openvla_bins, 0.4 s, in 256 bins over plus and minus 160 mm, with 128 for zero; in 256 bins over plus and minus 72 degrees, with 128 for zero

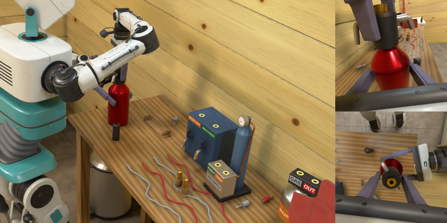R -203 -160 2071, -9 87 49, -44 -47 76, 63. L -201 -56 2118, 70 64 -32, -63 33 -70, 91. Base. Camera 1131, 9 -87 -49

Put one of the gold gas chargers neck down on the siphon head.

129 124 126 128 130 129 152 128 128 128 128 128 128 150 128 128 128
